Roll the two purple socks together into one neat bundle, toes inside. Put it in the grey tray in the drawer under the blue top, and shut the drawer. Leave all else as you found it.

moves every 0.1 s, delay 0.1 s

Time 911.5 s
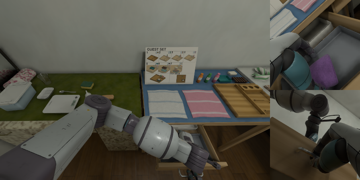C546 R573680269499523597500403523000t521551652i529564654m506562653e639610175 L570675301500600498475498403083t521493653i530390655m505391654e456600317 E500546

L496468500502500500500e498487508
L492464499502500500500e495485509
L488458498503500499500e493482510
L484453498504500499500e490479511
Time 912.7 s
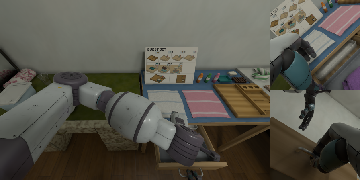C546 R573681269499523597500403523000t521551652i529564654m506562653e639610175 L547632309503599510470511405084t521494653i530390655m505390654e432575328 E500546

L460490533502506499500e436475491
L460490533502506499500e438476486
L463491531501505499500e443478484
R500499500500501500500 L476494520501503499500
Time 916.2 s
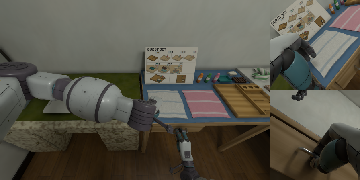C546 R572680327500522597500403522000t520550653i529562654m506561652e632626200 L525626328506599513459514410084t521494653i530390655m505390654e397562322 E500546

R500500505
R500500505
R500500505
R500500504
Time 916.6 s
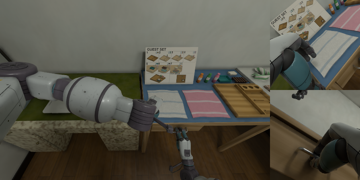C546 R572680329500522597500403522000t520550653i529562654m506561652e631627201 L525626328506599513459514410084t521494653i530390655m505390654e397562322 E500546

R500500505
R500500505
R500500505
R500500504
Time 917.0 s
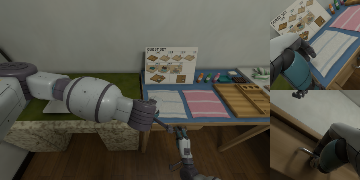C546 R572680331500522597500403522000t520550653i529562654m506561652e631627202 L525626328506599513459514410084t521494653i530390655m505390654e397562322 E500546

R500499505
R500499505
R500500506
R500500500
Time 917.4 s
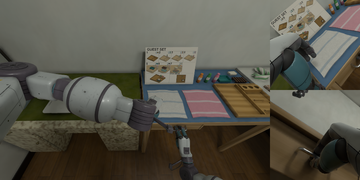C546 R572680332499522597500403522000t520550653i529562654m506560652e631628203 L525626328506599513459514410084t521494653i530390655m505390654e397562322 E500546

hold
hold
hold
hold
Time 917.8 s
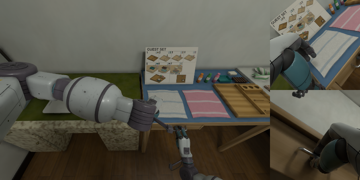C546 R572680331500522597500403522000t520550653i529562654m506560652e631627203 L525626328506599513459514410084t521494653i530390655m505390654e397562322 E500546

hold
R500500500t502509497i500494498m500499500
Rt500501500i500499500m500499500
Rt500499500i500501500m500501500
hold
Rt500500499i500502500m500502500
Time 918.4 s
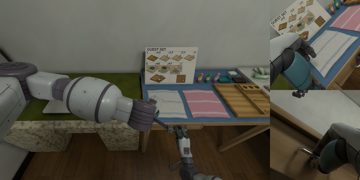C546 R572680331500523597500403523000t520547653i529562654m506561652e631627203 L525626328506599513459514410084t521494653i530390655m505390654e397562322 E500546

Rt500499500i500502500m500502500
Rt500496500i500506500m500505500
Rt501492500i500516501m500511501
Rt501489500i500519501m500514502
R500500498t501499501i501512501m500504502
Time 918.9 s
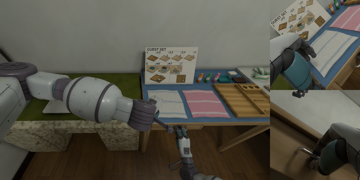C546 R572680331500523597500403523002t520544653i529567653m506566652e631627203 L525626328506599513459514410084t521494653i530390655m505390654e397562322 E500546

R500499492t501499500i501511500m500503501
R500500485t501497500i501511500m500504500
R500500479t501492500i500507500m500509500
R500499476t500496500i500498501m500504500
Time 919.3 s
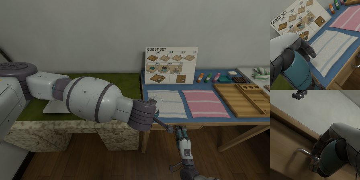C546 R573680328500523597500403523018t521539653i530582654m506574654e632626201 L525626328506599513459514410084t521494653i530390655m505390654e397562322 E500546

R501497473t500496500i500497501m500504500
R501497467t500494500i500501500m500506500
R501495463t500491500i500506500m500509500
R501494462t500494500
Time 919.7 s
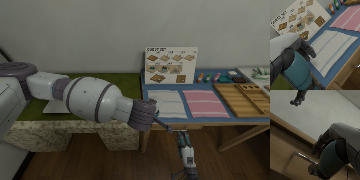C546 R573679317500523597500403523029t521533653i530583655m506582654e634623195 L525626328506599513459514410084t521494653i530390655m505390654e397562322 E500546

R501496475t500498500
R500499490
hold
hold
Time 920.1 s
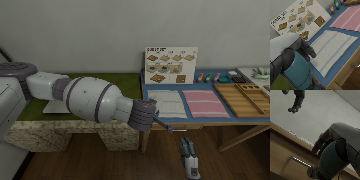C546 R573677307500523597500403523041t521527653i530588655m506589654e637619190 L525626328506599513459514410084t521494653i530390655m505390654e397562322 E500546

hold
hold
hold
hold
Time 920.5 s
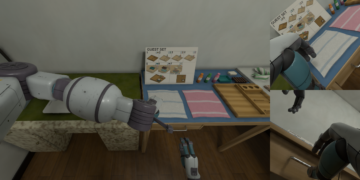C546 R573678307500523597500403523040t521528653i530588655m506589654e637619190 L525626328506599513459514410084t521494653i530390655m505390654e397562322 E500546

hold
hold
hold
hold
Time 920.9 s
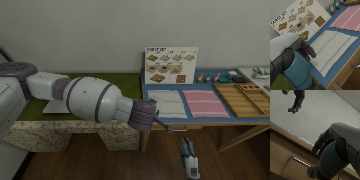C546 R573678307500523597500403523040t521528653i530588655m506589654e637619190 L525626328506599513459514410084t521494653i530390655m505390654e397562322 E500546

hold
hold
hold
hold
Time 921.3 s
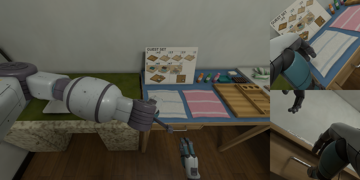C546 R573678307500523597500403523040t521528653i530588655m506589654e637619190 L525626328506599513459514410084t521494653i530390655m505390654e397562322 E500546

done
